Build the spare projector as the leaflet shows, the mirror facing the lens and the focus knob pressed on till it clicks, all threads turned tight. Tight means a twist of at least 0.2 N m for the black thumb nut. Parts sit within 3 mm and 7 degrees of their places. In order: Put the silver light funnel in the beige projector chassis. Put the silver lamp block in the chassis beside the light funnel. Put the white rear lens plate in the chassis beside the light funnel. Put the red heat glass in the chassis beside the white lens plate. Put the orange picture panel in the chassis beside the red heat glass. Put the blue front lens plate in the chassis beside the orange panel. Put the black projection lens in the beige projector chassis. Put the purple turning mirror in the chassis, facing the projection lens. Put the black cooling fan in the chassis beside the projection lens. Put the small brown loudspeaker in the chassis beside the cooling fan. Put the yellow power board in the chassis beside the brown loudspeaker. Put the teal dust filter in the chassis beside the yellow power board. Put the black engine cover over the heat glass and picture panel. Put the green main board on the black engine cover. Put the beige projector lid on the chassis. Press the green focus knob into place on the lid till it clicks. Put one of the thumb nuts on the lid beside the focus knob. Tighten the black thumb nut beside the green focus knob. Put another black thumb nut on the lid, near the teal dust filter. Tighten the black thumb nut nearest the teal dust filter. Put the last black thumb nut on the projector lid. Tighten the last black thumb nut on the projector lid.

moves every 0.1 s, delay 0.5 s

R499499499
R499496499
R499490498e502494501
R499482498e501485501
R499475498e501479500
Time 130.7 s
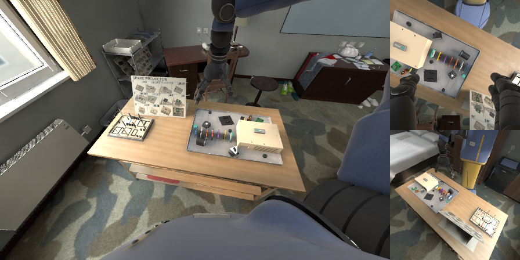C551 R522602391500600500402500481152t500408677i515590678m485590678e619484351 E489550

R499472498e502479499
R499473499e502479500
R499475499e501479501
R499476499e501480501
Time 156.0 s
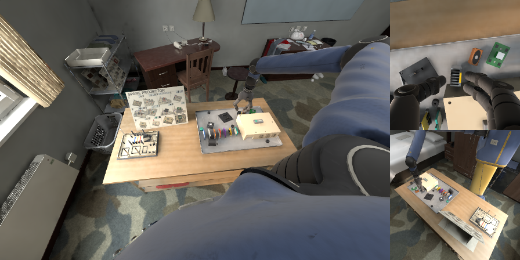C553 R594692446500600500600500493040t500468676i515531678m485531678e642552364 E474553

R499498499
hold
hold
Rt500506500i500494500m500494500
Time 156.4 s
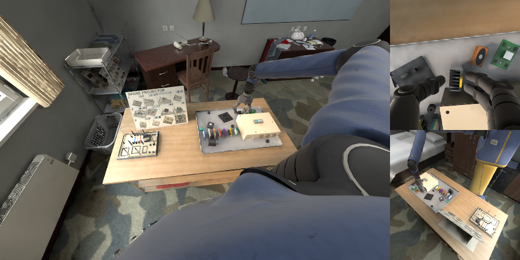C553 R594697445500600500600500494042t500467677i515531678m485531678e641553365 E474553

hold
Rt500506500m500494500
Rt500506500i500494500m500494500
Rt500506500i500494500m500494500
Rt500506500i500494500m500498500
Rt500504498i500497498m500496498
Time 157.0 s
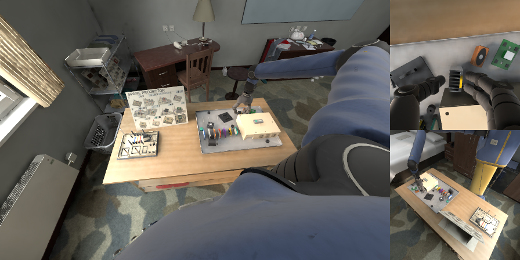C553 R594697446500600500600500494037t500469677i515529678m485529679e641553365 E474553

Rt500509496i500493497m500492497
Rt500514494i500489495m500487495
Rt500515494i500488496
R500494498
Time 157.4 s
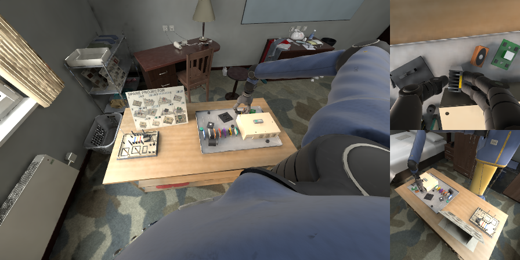C553 R594697446500600500600500494027t500475677i515524679m485524679e641553365 E474553

R500487498
R499474499
R500460499
R494449497500503500500e507485493
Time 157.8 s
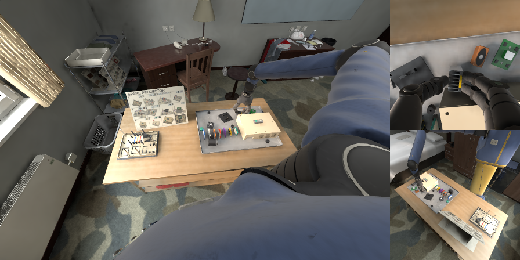C553 R594698445500600500600500494025t500476676i515524678m485524678e641553365 E474553

R483445493500508500500
R467455489500515499500
R451475484499523499500
R439492480499529500500e478499520
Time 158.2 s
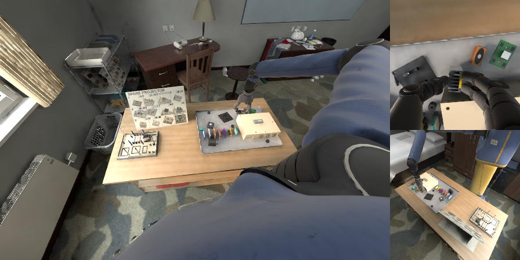C553 R594691445500600500600500494024t500476676i515524678m485523678e644551362 E474553

R436500478499532500500e476499522
R435500478499532501500e473501523
R435501477499531501500e471502524
R436502476500531501500
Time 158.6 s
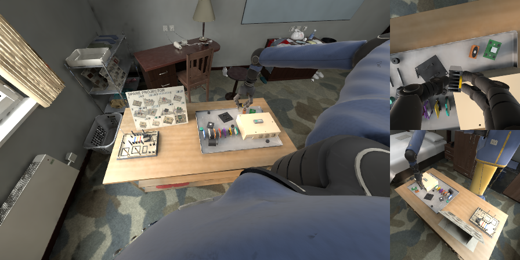C553 R587673444500600501599501483024t500476676i515524678m485523678e646546360 E474553

R435500478500532500500
R435501477500532500500
R434501478500532501500e460506524
R436501478500532501500
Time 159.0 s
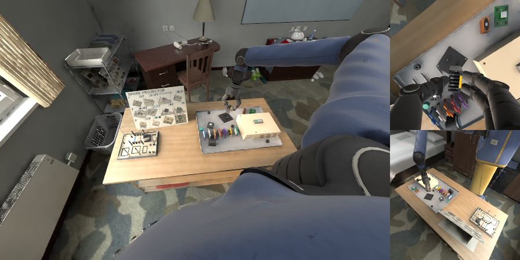C553 R559673434500600500579500438024t500476676i515524678m485523678e634546371 E474553

R436501477500532501500
R436501477500532501500e454510523
R435501478500532501500e450509522
R435501478500531501500e448510520
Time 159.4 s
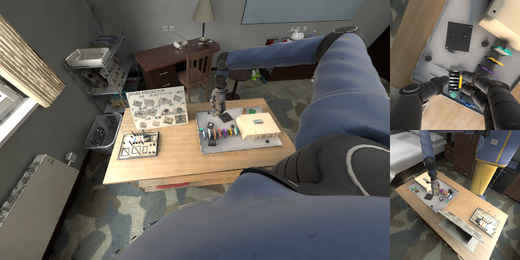C553 R532674425501600501543500410024t500476676i515524678m485523678e619549382 E474553

R435501477500531501500e449512517
R435500477500532501500e442501517
R436501477499532501500e439498515
R435500479500532501500e441502511
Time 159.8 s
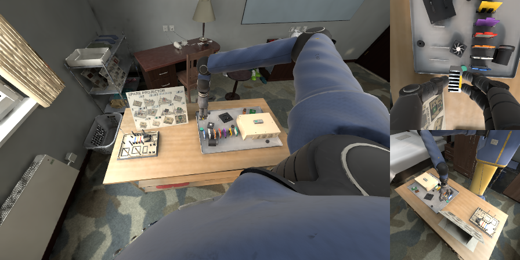C553 R509675418500600501504501400024t500476676i515524678m485523678e605551389 E474553

R436502478500532501500e442508508
R436502477500531500500
R436500478500531500500e435501503
R436501478500532501500e436501500
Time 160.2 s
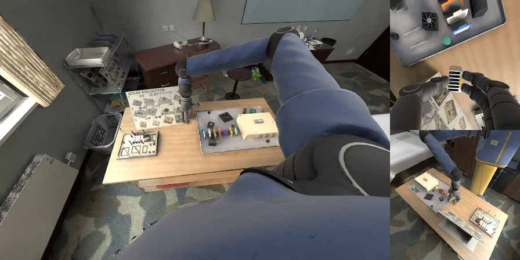C553 R478676408500600501455500411024t500476676i515524678m485523678e575551398 E474553

R436500478500531501500e437501497
R444507479500528501500e443501494
R454518483501523501500e452511493
R469524489501516501500e468519494
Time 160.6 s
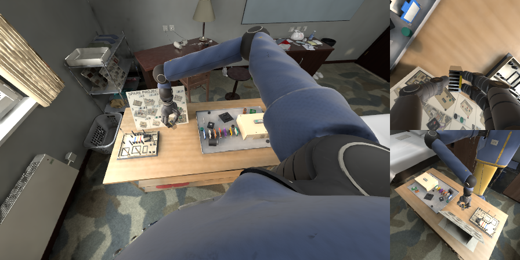C553 R455677401500600500423500436024t500476676i515524678m485523678e556554401 E474553

R485530493500508501500e484526496
R495523498
R500516499
R500508499
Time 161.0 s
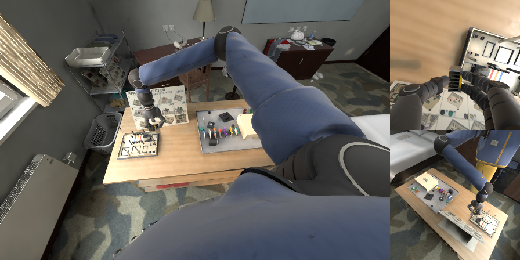C553 R430679393500600500403500474024t500476676i515524678m485523678e530554400 E474553

hold
hold
R500499499
hold
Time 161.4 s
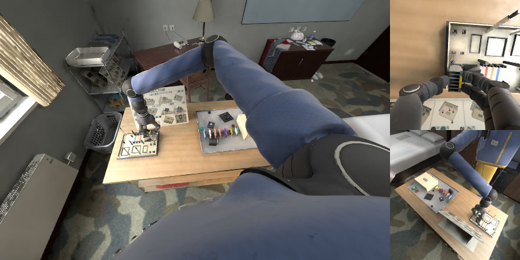C553 R421690390500600500401500489024t500476676i515524678m485523678e520561398 E474553

hold
hold
hold
hold
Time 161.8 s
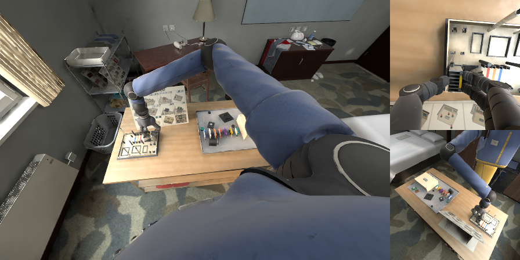C553 R421692390499600500401499489024t500476676i515524678m485523678e520562398 E474553

hold
R500499498
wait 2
R500498499
hold
R500499499
R500501500
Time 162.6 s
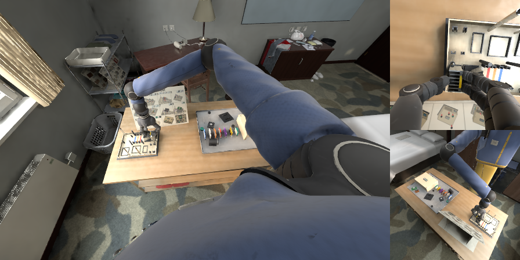C553 R421692390499600500401499489024t500476676i515524678m485523678e520563398 E474553

R500503502
R500504501
R500505500
R499504499
R499503499
hold
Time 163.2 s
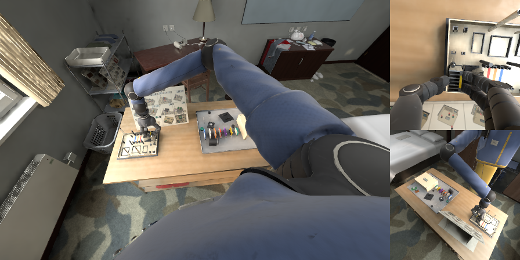C553 R422693390499600500401499489024t500476676i515524678m485523678e520563398 E474553

R500500499
hold
hold
hold
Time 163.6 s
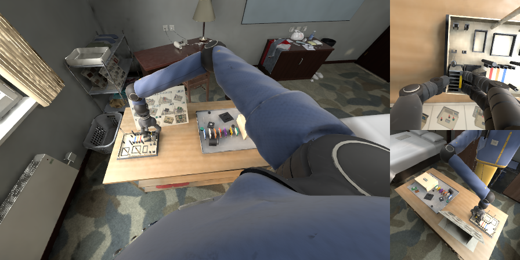C553 R421695391499600500401499489024t500476676i515524678m485523678e520565398 E474553

Rt500507498i500494498m500494498
Rt500499500i500499500m500499500
Rt500498500i500502500m500502500
Rt500497500i500503500m500503500
Rt500498500i500504500m500504500
Rt500498500
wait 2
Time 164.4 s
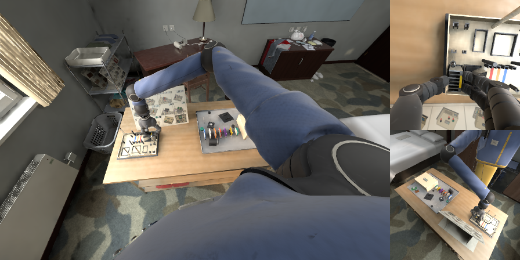C553 R421696391499600500401499489026t500476676i515524678m485524678e520565398 E474553

R500495499
R500490499
R500481499
R502471498t500499500e503484502
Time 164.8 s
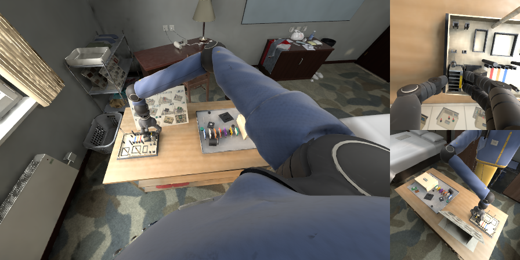C553 R421696391499600500401499489033t500472676i515528678m485528678e520565398 E474553

R511470499e513481504
R525479500500501500500e524487505
R542490500e538495506
R554494502e550495506
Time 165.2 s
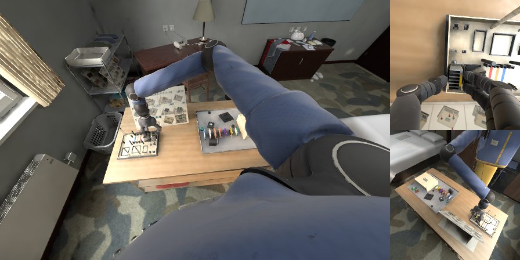C553 R422694391499600500401499489034t500472676i515528678m485528678e521564398 E474553

R562498502500501499500e556496505
R564496502
R564496501
R563495502e562495496
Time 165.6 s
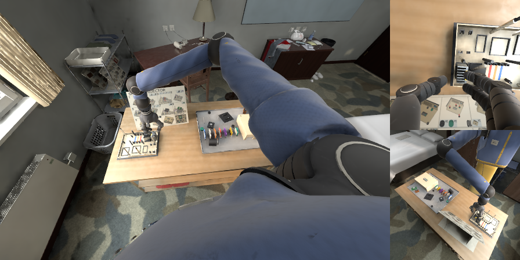C553 R429685391499600501401499490035t500471676i515528678m485528678e527559400 E474553

R564497502499501499500e562495494
R564496502e564496490
R565498502499501499500e563499487
R563494504e562494484
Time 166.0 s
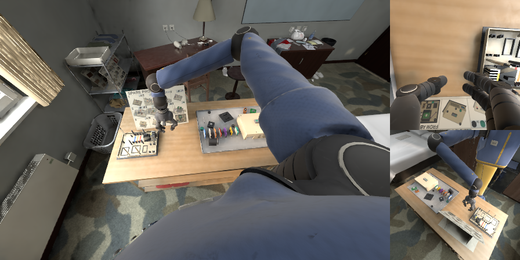C553 R454682392499600501400499491035t500471676i515528678m485528678e550554401 E474553

R564497502500501499500e561496481
R563495502e562497477
R558496501500501499500e557497477
R552497501
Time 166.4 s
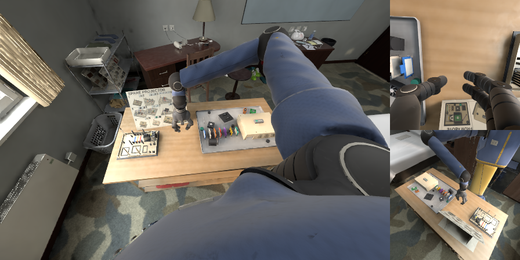C553 R481682393499600501400499492035t500471676i515528678m485528678e576554399 E474553

R543497501
R534497501
R524498501
R516498500
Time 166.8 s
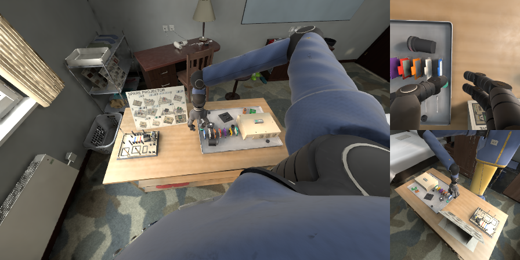C553 R507681395499600501400499493035t500471676i515528678m485528678e602551390 E474553

R509498499
hold
hold
hold
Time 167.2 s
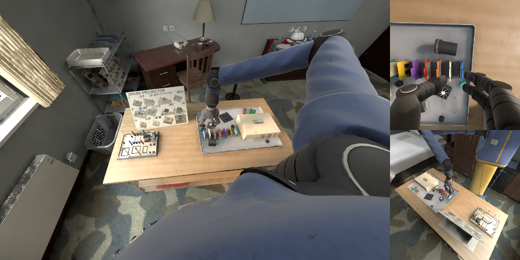C553 R524681395500600501400500493035t500471676i515528678m485528678e620551382 E474553

R500499499500501500500
hold
hold
R499498498
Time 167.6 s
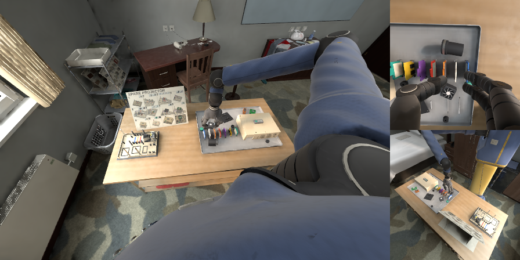C553 R527681396500600501400500493035t500471676i515528678m485528678e624551379 E474553

hold
hold
R499504500500499500500t500504500i500496500m500495500
R499511500500498500500t500505500i500495500
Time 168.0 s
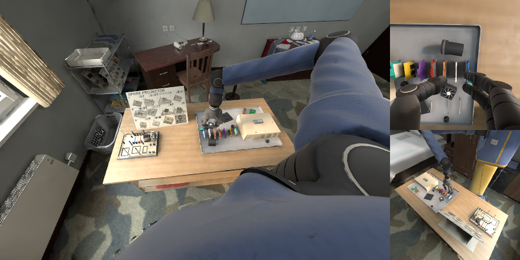C553 R527681396500600500400500494035t500471676i515528678m485528678e624551379 E474553

R498519500500497500500i500495500m500495500e492506504
R497523500500497500500t500505500i500495500m500494500e492507505
R498523500500498500500t500505500i500495500m500495500e495511503
R499520499t500501500i500499500m500499500
R500513500t500504499i500496499m500496499
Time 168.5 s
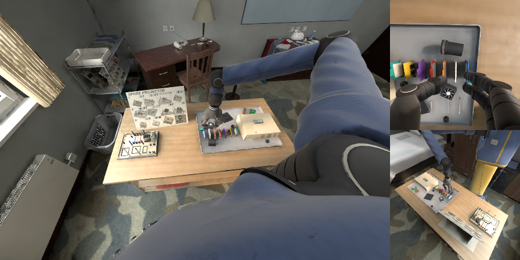C553 R527681396500600500400500494034t500472676i515528678m485528678e624552379 E474553

R500509498t500501500i500498500m500499500
R499503498t500505499i500496499m500496499
R499500498500499500500t500508497i500494498m500493498
Rt500499500i500500501m500500501
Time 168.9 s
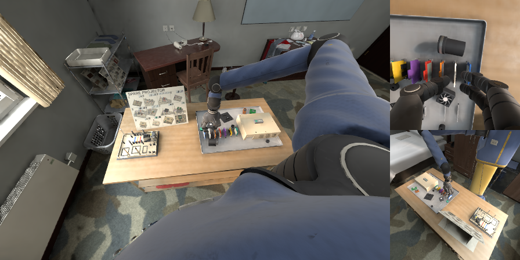C553 R527690396500600500401500490021t500478676i515522678m485521678e620554381 E474553

Rt500497501i500501501m500502501
hold
hold
Rt500504501i500495500m500495500
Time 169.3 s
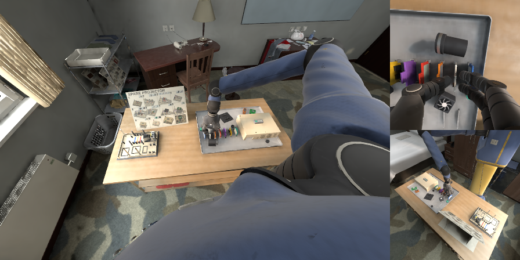C553 R526696396500600500401500490014t500482676i515518678m485518678e619557382 E474553

hold
Rt500505500i500495500m500494500
Rt500506500i500495500m500494500
Rt500506500i500495500m500494500
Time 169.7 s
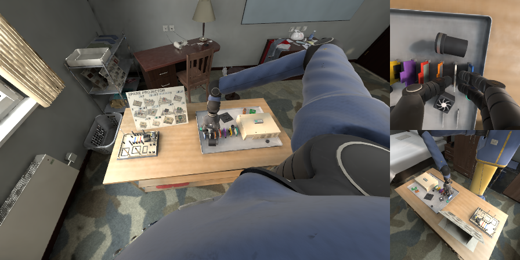C553 R526696396500600500401500489015t500481676i515518678m485518678e619557381 E474553

Rt500505500i500495500m500494500
R500495499t500502499i500498499m500497499
R500489499t500506497i500496498m500494497
R499479499t500511494i500492496m500492495
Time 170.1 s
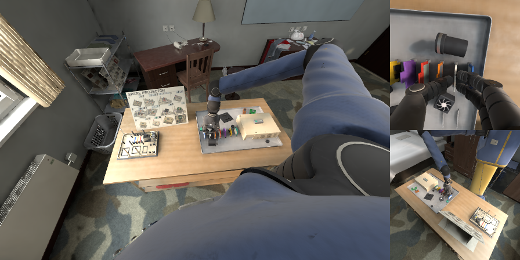C553 R526696396500600500401500489006t500485677i515513678m485513678e619557381 E474553

R499467499t500512494m500491495
R493458499t500512494i500491496m500491496e504481499
R483454497
R466460496t500511495i500490496
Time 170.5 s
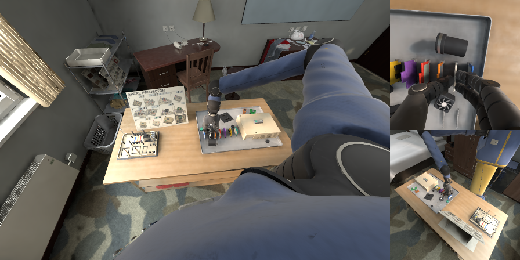C553 R527694396500600500401500489000t500487677i515511678m485510679e620557381 E474553

R449475496e459488523
R436487496500500500500e444493528
R431491495e441498527
R431491493e439498524
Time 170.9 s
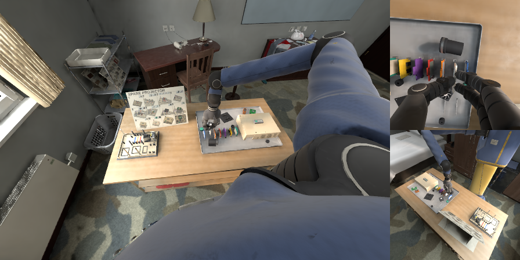C553 R525681396500600500401500489000t500489676i515510678m485509678e622552380 E474553

R431491493500500501500e438498520
R431491493e439498517
R431491493500500501500e440501514
R430490494e438500511
